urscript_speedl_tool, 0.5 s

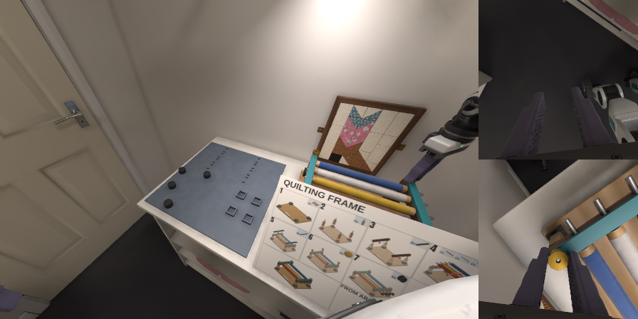R 607 407 385, 0 100 0, -95 0 -32, 27. L -417 362 47, 0 100 0, 97 0 22, 37. Base. Head -17 40. Camera 564, 0 64 77, 100 0 0

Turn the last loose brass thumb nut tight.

speedl(in_tool([0.000, 0.000, 0.000, 0.00, 0.00, 0.00]), a=5) # right
rq_move(255) # right
speedl(in_tool([0.000, 0.000, 0.000, 0.00, 0.00, 0.00]), a=5) # left
rq_move(181) # left
set_base([0.000, 0.000, 0.000])
set_head([0.00, 0.00])
